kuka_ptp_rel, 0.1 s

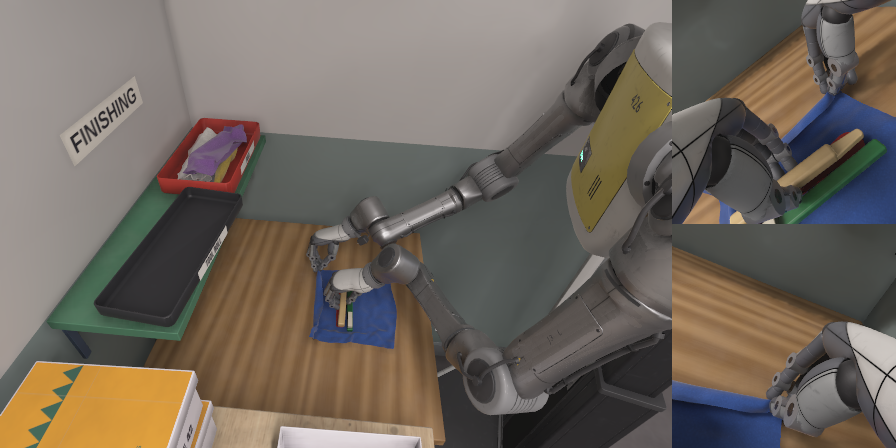R joints 19 15 -45 70 2 -31 52, 632 -76 30, 7 27 -96, 99 13 11, 0, tips 18 49 132, 27 59 136, 6 54 133, -12 52 131. L joints 13 8 -57 78 -25 -64 81, 526 15 34, 6 -3 -100, -98 -17 -5, 14, tips 16 -36 134, 24 -66 135, 7 -65 135, -11 -63 132. Torso joints 938. Base. Camera 363 647 885, 22 -71 -66, -94 -33 4

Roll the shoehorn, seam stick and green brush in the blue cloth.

L: PTP_REL {A1 0.02, A2 0.01, A3 0.02, A4 -0.25, A5 -0.02, A6 0.24, A7 0.10}
L: GRIP(0.1)
